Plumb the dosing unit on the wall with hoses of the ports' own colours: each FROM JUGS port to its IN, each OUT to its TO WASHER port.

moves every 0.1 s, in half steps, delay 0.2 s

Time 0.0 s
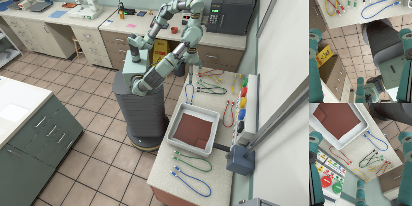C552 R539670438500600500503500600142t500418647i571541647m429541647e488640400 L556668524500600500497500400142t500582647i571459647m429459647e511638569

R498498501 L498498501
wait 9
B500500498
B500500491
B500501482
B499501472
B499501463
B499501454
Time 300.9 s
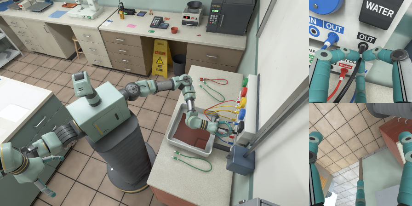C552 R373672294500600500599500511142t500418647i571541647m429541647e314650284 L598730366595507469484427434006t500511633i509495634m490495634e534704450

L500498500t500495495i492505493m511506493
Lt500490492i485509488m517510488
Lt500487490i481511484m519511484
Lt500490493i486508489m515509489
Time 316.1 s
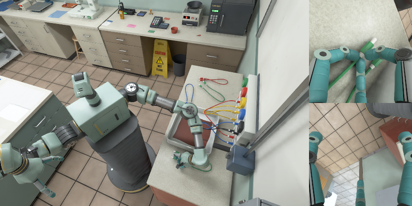C552 R373672294500600500599500511142t500418647i571541647m429541647e315650284 L517780343450582529430442542010t500517632i511495632m492496633e534704390

L482488511
L475476514
L464460517t500498500i494502497m506502497
L455446520t500498499i493502496m507502496
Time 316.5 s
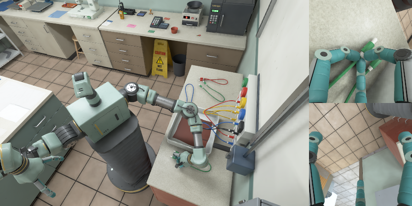C552 R373672294500600500599500511142t500418647i571541647m429541647e314650284 L516780344450582530430442542007t500515631i509496632m492497632e535703391

L445436524t500497499i492503496m508503495
L445438524t500497499i491503495
L454448522i492502496
L466462515t500500501i493501497m507501497
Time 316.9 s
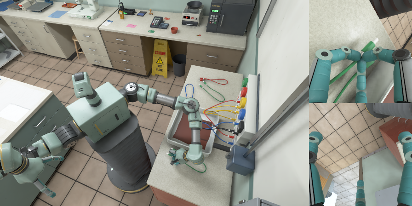C552 R373672294500600500599500511142t500418647i571541647m429541647e314650284 L508772347451582529430443542004t500512630i509497632m492498632e537699395

Lt500500501m507501496
L492488506m508501496
Li493502496
hold
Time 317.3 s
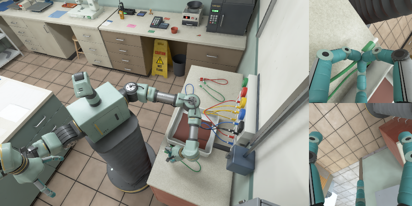C552 R373672294500600500599500511142t500418647i571541647m429541647e314650284 L503766349451582529430442542004t500511630i509497633m492498633e538694398

Lt500499500m508502495
hold
L500494500498502499500
L502488499494508498500i492502495
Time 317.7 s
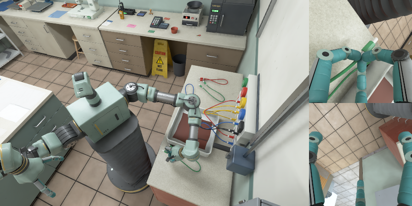C552 R373672294500600500599500511142t500418647i571541647m429541647e314650284 L503766349450582530430442542003t500511630i509498633m492498633e538694398

L506478495488516499500m509502495
L509466492484526497500
L514452489478536498500t500499500i491502495
L517438484474546495500
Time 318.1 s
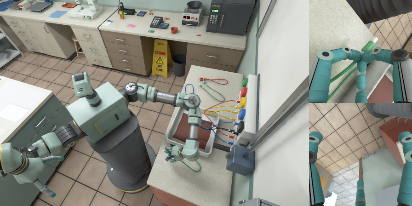C552 R373672294500600500599500511142t500418647i571541647m429541647e314650284 L504764349452583529432444548003t500511630i509498633m492498633e538693398

L522422481469558493500
L525412480465568492500i492502495
L527400479461576491500
L527392481462582489500
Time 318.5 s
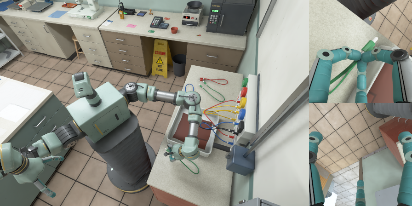C552 R373672294500600500599500511142t500418647i571541647m429541647e314650284 L507755346462588528446455571002t500510630i509498633m492499634e538688398

L526388483464586487500
L523386486467588484500
L522384488470590481500
L520382489473590479500e493448502
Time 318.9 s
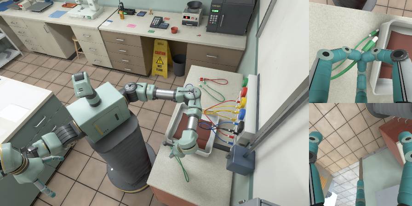C552 R373672294500600500599500511142t500418647i571541647m429541647e314650284 L512738342479595521483475595002t500510630i509498633m492499634e538680399

L519382493478590477500e491448502
L516382496483590474500e489448501
L513380500486590469500i491502495e486432506
L509378505489588468500t500498500i490503494m510503494e482420513
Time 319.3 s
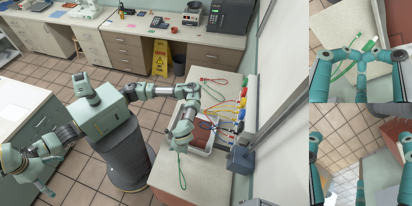C552 R373672294500600500599500511142t500418647i571541647m429541647e314650284 L516720340499599512529489595002t500510630i509498633m492499634e537671400

L508376509494588465500t500498499i489503493m511503493e475406520
L505376512497586462500t500499500i492502495m509502495e471406527
L502378515502586457500i491502495e466404530
L497378516505584456500e460404536
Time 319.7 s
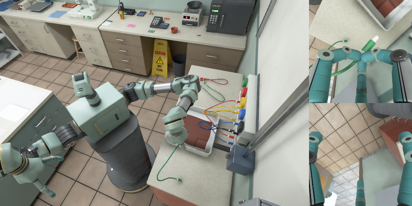C552 R373672294500600500599500511142t500418647i571541647m429541647e315650284 L518701340521598501569484571002t500510630i509498634m492499634e535658402

L494376521510582451500m509502494e457404541
L491376524513580450500m510502494e454412545
L488378528518576447500i490503494e454420545
L487380532520570447500e454428549
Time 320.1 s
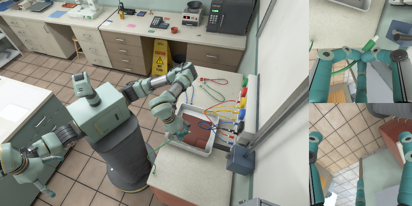C552 R373672294500600500599500511142t500418647i571541647m429541647e315650284 L519681341543590489587463532002t500510631i509498634m492499634e529642407

L485390531520562447500t500498499i489503493m511503493e454434549
L485402529518554451500t500497499i488504492m512503492e461448547
L486418527516544459500t500496498i487504491m513504491e473464536
L489432524514536467500t500495498i486505490m514505490e484480527
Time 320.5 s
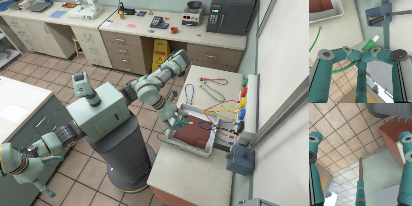C552 R373672294500600500599500511142t500418647i571541647m429541647e315650284 L517662345561576477577437495002t500510631i509498634m492499634e521630415

L491450518512526474500t500495497i485506489m515505489e488486519
L494466515508518481500e490490514
L497478510505510489500e493494510
Lt500495497m516505489
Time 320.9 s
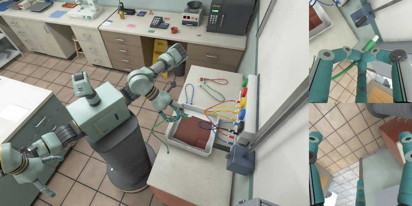C552 R373672294500600500599500511142t500418647i571541647m429541647e315650284 L515652348569566470561425475001t500509631i508498634m492499634e517625421

L499494504501502498500
hold
L499498504t500494496m516505488
hold
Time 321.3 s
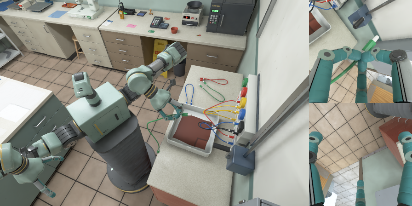C552 R373672294500600500599500511142t500418647i571541647m429541647e315650284 L515650349570564469558423472001t500509631i508499634m492500635e516624422

hold
hold
hold
hold
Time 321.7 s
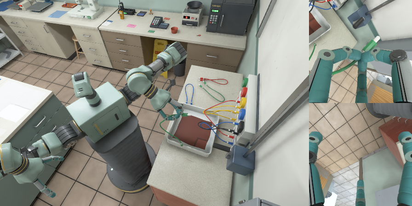C552 R373672294500600500599500511142t500418647i571541647m429541647e315650284 L515650349570564469558423472001t500509631i508499634m492500635e515624422

hold
hold
hold
hold
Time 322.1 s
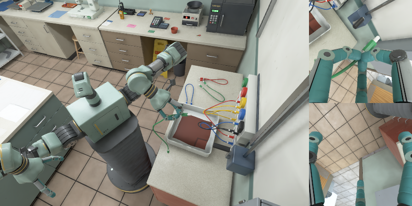C552 R373672294500600500599500511142t500418647i571541647m429541647e315650284 L515650349570564469558423472001t500509631i508499634m492500635e515624422

hold
hold
hold
hold
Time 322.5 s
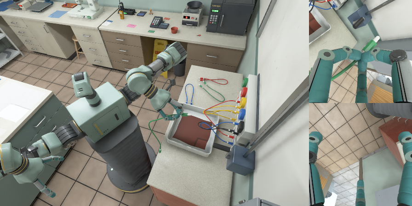C552 R373672294500600500599500511142t500418647i571541647m429541647e315650284 L515650349570564469558423472001t500509631i508499634m492500635e515624422

hold
hold
hold
hold
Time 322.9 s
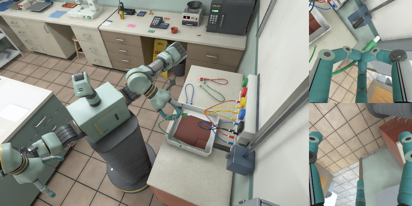C552 R373672294500600500599500511142t500418647i571541647m429541647e315650284 L515650349570564469558423472001t500509631i508499634m492500635e515624422

hold
hold
hold
hold
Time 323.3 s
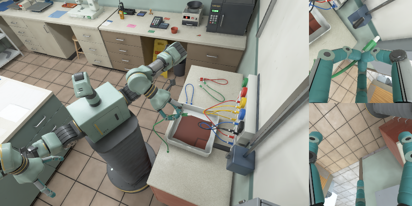C552 R373672294500600500599500511142t500418647i571541647m429541647e315650284 L515650349570564469558423472001t500509631i508499634m492500635e515624422

hold
hold
hold
hold
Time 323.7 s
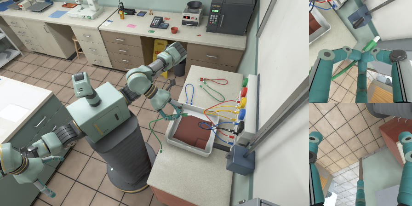C552 R373672294500600500599500511142t500418647i571541647m429541647e315650284 L515650349570564469558423472001t500509631i508499634m492500635e515624422

hold
hold
hold
hold
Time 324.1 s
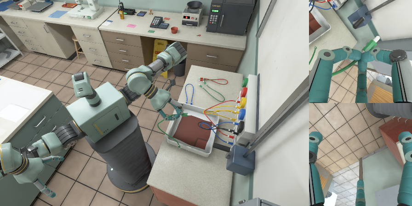C552 R373672294500600500599500511142t500418647i571541647m429541647e315650284 L515650349570564469558423472001t500509631i508499634m492500635e515624422

hold
hold
hold
hold
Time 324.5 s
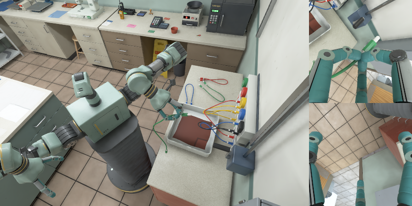C552 R373672294500600500599500511142t500418647i571541647m429541647e315650284 L515650349570564469558423472001t500509631i508499634m492500635e515624422

hold
hold
hold
hold
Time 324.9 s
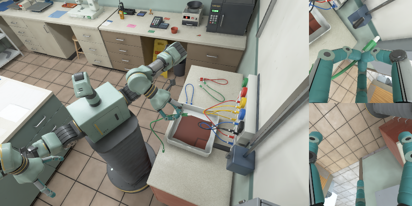C552 R373672294500600500599500511142t500418647i571541647m429541647e315650284 L515650349570564469558423472001t500509631i508499634m492500635e515624422

hold
hold
hold
hold
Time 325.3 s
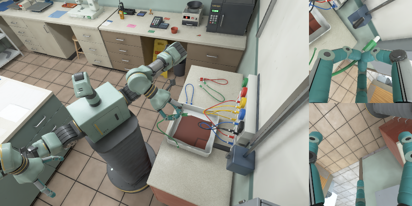C552 R373672294500600500599500511142t500418647i571541647m429541647e315650284 L515650349570564469558423472001t500509631i508499634m492500635e515624422

hold
hold
hold
hold
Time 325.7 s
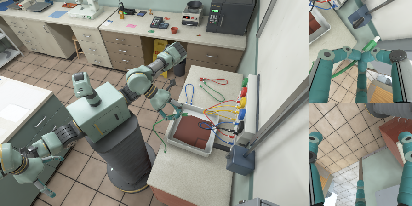C552 R373672294500600500599500511142t500418647i571541647m429541647e315650284 L515650349570564469558423472001t500509631i508499634m492500635e515624422

hold
hold
hold
hold
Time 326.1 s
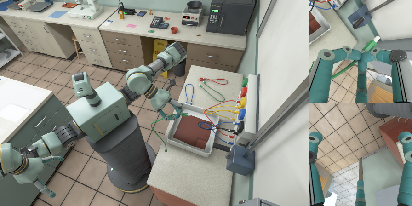C552 R373672294500600500599500511142t500418647i571541647m429541647e315650284 L515650349570564469558423472001t500509631i508499634m492500635e515624422

hold
hold
hold
hold
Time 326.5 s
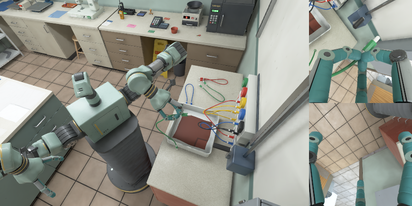C552 R373672294500600500599500511142t500418647i571541647m429541647e315650284 L515650349570564469558423472001t500509631i508499634m492500635e515624422

hold
hold
hold
hold
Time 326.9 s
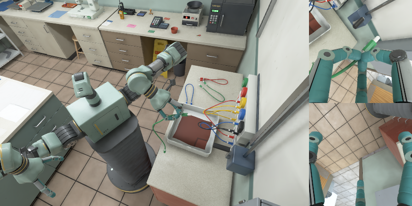C552 R373672294500600500599500511142t500418647i571541647m429541647e315650284 L515650349570564469558423472001t500509631i508499634m492500635e515624422

hold
hold
hold
hold
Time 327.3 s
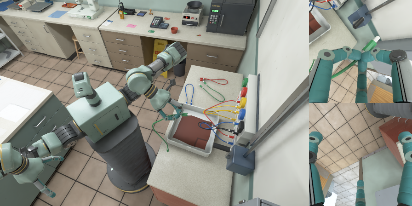C552 R373672294500600500599500511142t500418647i571541647m429541647e315650284 L515650349570564469558423472001t500509631i508499634m492500635e515624422

hold
hold
hold
hold
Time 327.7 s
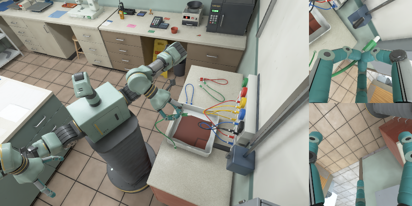C552 R373672294500600500599500511142t500418647i571541647m429541647e315650284 L515650349570564469558423472001t500509631i508499634m492500635e515624422

hold
hold
hold
hold
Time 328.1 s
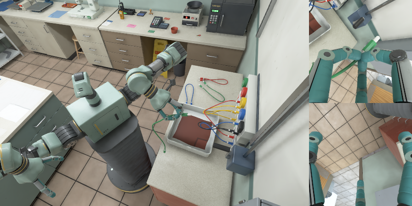C552 R373672294500600500599500511142t500418647i571541647m429541647e315650284 L515650349570564469558423472001t500509631i508499634m492500635e515624422

hold
hold
hold
hold
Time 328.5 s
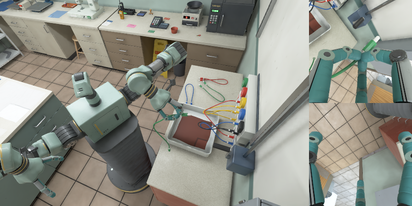C552 R373672294500600500599500511142t500418647i571541647m429541647e315650284 L515650349570564469558423472001t500509631i508499634m492500635e515624422

hold
hold
hold
hold
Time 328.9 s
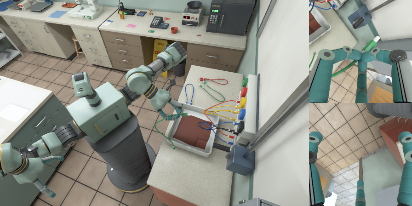C552 R373672294500600500599500511142t500418647i571541647m429541647e315650284 L515650349570564469558423472001t500509631i508499634m492500635e515624422

hold
hold
hold
hold
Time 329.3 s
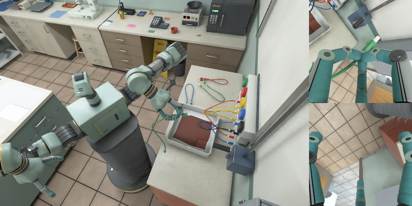C552 R373672294500600500599500511142t500418647i571541647m429541647e315650284 L515650349570564469558423472001t500509631i508499634m492500635e515624422

hold
hold
hold
hold
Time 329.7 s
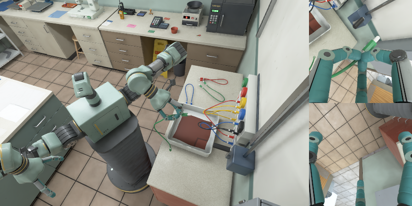C552 R373672294500600500599500511142t500418647i571541647m429541647e315650284 L515650349570564469558423472001t500509631i508499634m492500635e515624422

hold
hold
hold
hold
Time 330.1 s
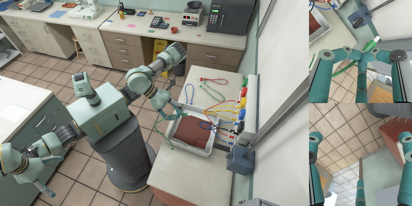C552 R373672294500600500599500511142t500418647i571541647m429541647e315650284 L515650349570564469558423472001t500509631i508499634m492500635e515624422

hold
hold
hold
hold
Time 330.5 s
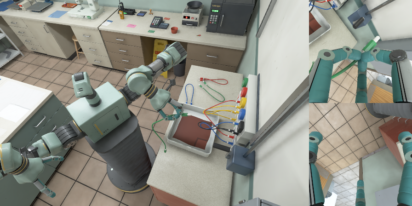C552 R373672294500600500599500511142t500418647i571541647m429541647e315650284 L515650349570564469558423472001t500509631i508499634m492500635e515624422

hold
hold
hold
L502496513501494502500
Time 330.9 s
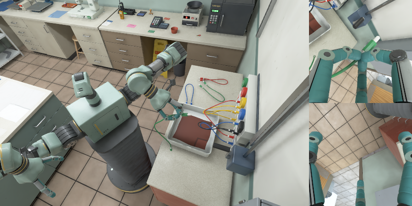C552 R373672294500600500599500511142t500418647i571541647m429541647e315650284 L515650349570564469558423472001t500509631i508499634m492500635e515624422

L507496527501488504500
L511496541502480507500
L508496536501484504500
hold
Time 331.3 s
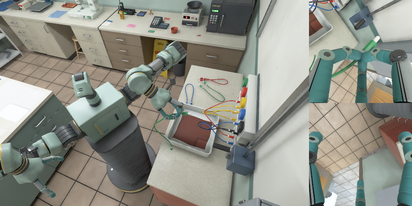C552 R373672294500600500599500511142t500418647i571541647m429541647e315650284 L515650351570565472560424474001t500509631i508499634m492500635e515623423

hold
L501498504500498500500
hold
hold
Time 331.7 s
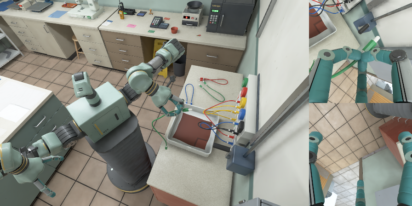C552 R373672294500600500599500511142t500418647i571541647m429541647e315650284 L516649354571566476562425477001t500509631i508499634m492500635e513622426

hold
hold
hold
hold
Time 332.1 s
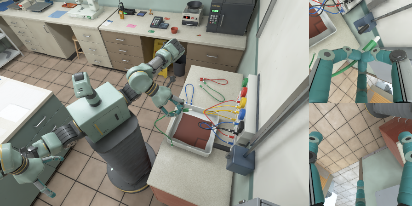C552 R373672294500600500599500511142t500418647i571541647m429541647e315650284 L517649354571566476562425477001t500509631i508499634m492500635e513621426

hold
hold
hold
hold
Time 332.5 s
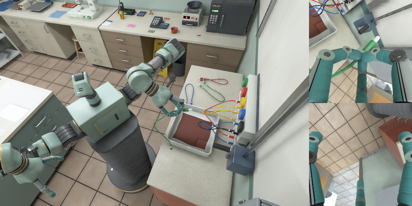C552 R373672294500600500599500511142t500418647i571541647m429541647e315650284 L517649354571566476562425477001t500509631i508499634m492500635e513621426

hold
hold
hold
hold
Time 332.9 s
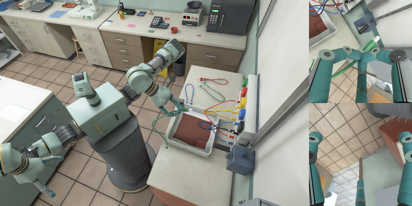C552 R373672294500600500599500511142t500418647i571541647m429541647e315650284 L517650354571566476562425477001t500509631i508499634m492500635e513621426

hold
L502498513499494502500
L507496527501488504500
L513494548502474509500
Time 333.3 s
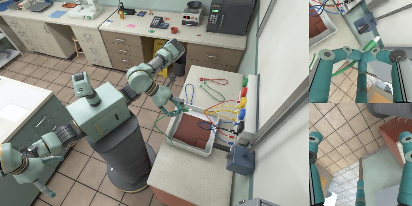C552 R373672294500600500599500511142t500418647i571541647m429541647e315650284 L517650354571566476562425477001t500509631i508499634m492500635e513621426

L518492566501464511500
L524494582502456515500
L528496589502452515500
L531502593499452516500
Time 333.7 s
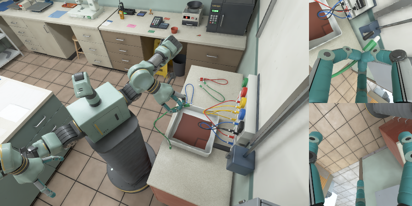C552 R373672294500600500599500511142t500418647i571541647m429541647e315650284 L519649361571569487568428486001t500509631i508499634m492500635e510619430

L534508591499456518500
L537520586499462518500e489508559
L542532579499470518500e502520557
L543546567497484518500
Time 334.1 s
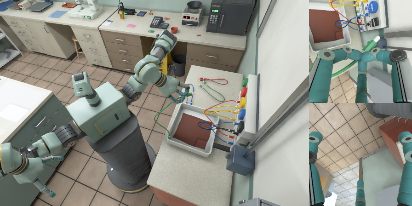C552 R373672294500600500599500511142t500418647i571541647m429541647e315650284 L523650376565576504576435505001t500509631i508499634m492500635e505617439

L544560555497496518500
L543570540497510518500
L543580525497520516500
L540584512497528516500
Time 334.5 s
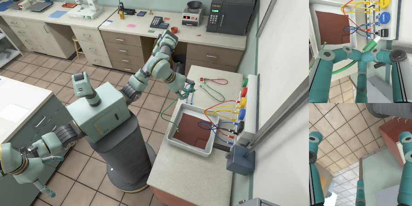C552 R373672294500600500599500511142t500418647i571541647m429541647e315650284 L530658386556582508581443512001t500509631i508499634m492500635e507622449

L539588503498534514500
L537588496500538513500
L535588494500540513500
L536588492500540513500
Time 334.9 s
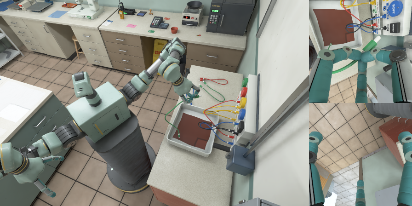C552 R373672294500600500599500511142t500418647i571541647m429541647e315650284 L537672388550587499587450500001t500509631i508499634m492500635e518638454

L536588492501540511500
L537586494501540511500
L539586495502540509500
L543584496500538508500
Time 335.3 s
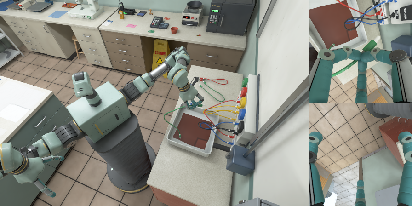C552 R373672294500600500599500511142t500418647i571541647m429541647e315650284 L543687386542590490588457480001t500509631i508499634m492500635e526654457

L548582499500534506500
L553576503501530504500
L560572509500526500500
L566562515499522498500
